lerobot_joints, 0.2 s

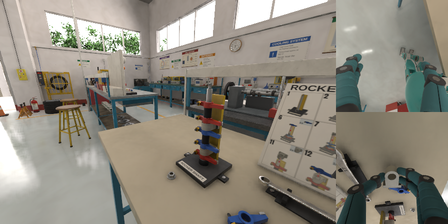R joints 78 75 -88 136 65 -64 -38, 333 -207 53, 15 9 -99, -53 85 0, 23, tips 0 -21 145, 12 18 146, -12 20 147. L joints 91 115 -54 126 -58 102 -42, 271 381 344, 0 1 -100, 16 -99 -1, 126, tips 0 75 145, 12 -74 147, -12 -74 147. Torso joints 479. Base. Head 5 15. Camera 201 8 282, 96 8 -26, 9 -100 0
{"right_j1.pos": 78.1, "right_j2.pos": 75.4, "right_j3.pos": -88.5, "right_j4.pos": 136.4, "right_j5.pos": 65.1, "right_j6.pos": -63.7, "right_j7.pos": -38.2, "right_grip.pos": 18, "right_thumb_x.pos": 0.0, "right_thumb_y.pos": -21.3, "right_thumb_z.pos": 145.0, "right_index_x.pos": 11.5, "right_index_y.pos": 18.2, "right_index_z.pos": 146.3, "right_middle_x.pos": -11.5, "right_middle_y.pos": 19.6, "right_middle_z.pos": 146.8, "left_j1.pos": 90.8, "left_j2.pos": 115.0, "left_j3.pos": -54.1, "left_j4.pos": 126.0, "left_j5.pos": -58.1, "left_j6.pos": 101.7, "left_j7.pos": -42.0, "left_grip.pos": 100, "left_thumb_x.pos": 0.0, "left_thumb_y.pos": 75.1, "left_thumb_z.pos": 145.4, "left_index_x.pos": 11.5, "left_index_y.pos": -74.0, "left_index_z.pos": 146.6, "left_middle_x.pos": -11.5, "left_middle_y.pos": -74.0, "left_middle_z.pos": 146.6, "t1.pos": 478.5, "forward.pos": 0.0, "left.pos": 0.0, "turn_left.pos": 0.0, "pan.pos": 4.9, "tilt.pos": 14.9}

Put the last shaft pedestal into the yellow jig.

{"right_j1.pos": 82.6, "right_j2.pos": 74.8, "right_j3.pos": -87.2, "right_j4.pos": 135.0, "right_j5.pos": 71.2, "right_j6.pos": -65.8, "right_j7.pos": -35.8, "right_grip.pos": 6, "right_thumb_x.pos": 0.0, "right_thumb_y.pos": -0.5, "right_thumb_z.pos": 136.2, "right_index_x.pos": 11.5, "right_index_y.pos": 2.5, "right_index_z.pos": 140.4, "right_middle_x.pos": -11.5, "right_middle_y.pos": 1.8, "right_middle_z.pos": 139.9, "left_j1.pos": 90.7, "left_j2.pos": 115.0, "left_j3.pos": -54.2, "left_j4.pos": 126.0, "left_j5.pos": -58.2, "left_j6.pos": 101.7, "left_j7.pos": -42.1, "left_grip.pos": 100, "left_thumb_x.pos": 0.0, "left_thumb_y.pos": 75.1, "left_thumb_z.pos": 145.4, "left_index_x.pos": 11.5, "left_index_y.pos": -74.0, "left_index_z.pos": 146.6, "left_middle_x.pos": -11.5, "left_middle_y.pos": -74.0, "left_middle_z.pos": 146.6, "t1.pos": 478.7, "forward.pos": 0.0, "left.pos": 0.0, "turn_left.pos": 0.0, "pan.pos": 4.9, "tilt.pos": 14.9}
